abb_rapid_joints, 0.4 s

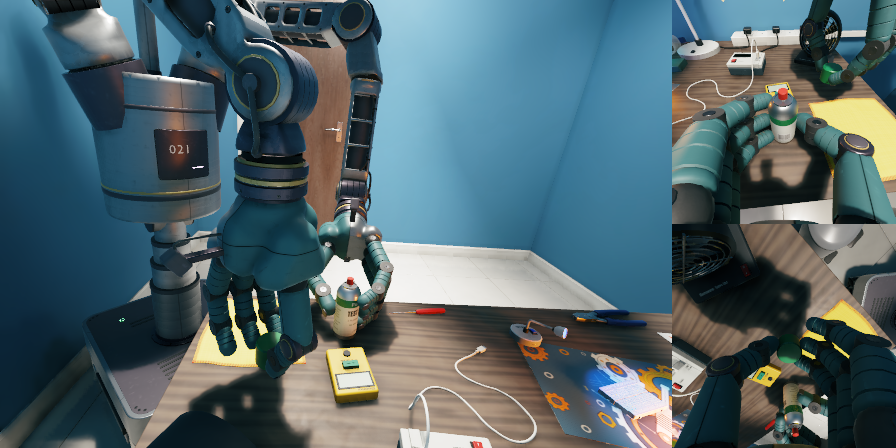R joints 12 72 15 68 -48 49 -148, 815 -180 831, -2 0 -100, -100 8 2, 35, tips 0 -23 235, 37 49 234, 0 40 236, -37 30 234. L joints 17 80 -4 90 -68 -50 87, 801 18 808, 59 -70 -41, -77 -64 0, 39, tips 0 34 231, 37 -30 234, 0 -34 234, -37 -30 234. Torso joints 243. Camera 1106 -400 1161, -60 72 -34, 74 66 9
T_ROB_R: MoveAbsJ [12.2,72.4,15.0,68.1,-47.8,49.1,-147.8], vmax, fine, tool0;
T_ROB_R: g_MoveTo 35.2;
T_ROB_R: Set_thumb [0.0,-23.4,234.6];
T_ROB_R: Set_index [36.8,48.9,234.2];
T_ROB_R: Set_middle [0.0,40.2,235.7];
T_ROB_R: Set_ring [-36.8,30.5,234.4];
T_ROB_L: MoveAbsJ [17.1,79.8,-3.9,89.9,-67.7,-50.4,87.2], vmax, fine, tool0;
T_ROB_L: g_MoveTo 39.3;
T_ROB_L: Set_thumb [0.0,33.5,230.9];
T_ROB_L: Set_index [36.8,-29.5,234.2];
T_ROB_L: Set_middle [0.0,-34.0,233.9];
T_ROB_L: Set_ring [-36.8,-30.3,234.0];
Set_torso [243.5];

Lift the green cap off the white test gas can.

T_ROB_R: MoveAbsJ [12.2,76.0,13.3,66.4,-49.4,45.8,-146.8], vmax, fine, tool0;
T_ROB_R: g_MoveTo 20.3;
T_ROB_R: Set_thumb [0.0,3.1,223.8];
T_ROB_R: Set_index [36.9,49.3,234.1];
T_ROB_R: Set_middle [0.0,19.8,230.1];
T_ROB_R: Set_ring [-36.9,14.1,229.5];
T_ROB_L: MoveAbsJ [17.2,80.0,-3.9,89.7,-67.9,-50.6,87.4], vmax, fine, tool0;
T_ROB_L: g_MoveTo 24.5;
T_ROB_L: Set_thumb [0.0,8.7,222.1];
T_ROB_L: Set_index [36.9,-15.2,229.5];
T_ROB_L: Set_middle [0.0,-20.9,230.2];
T_ROB_L: Set_ring [-36.9,-17.0,229.2];
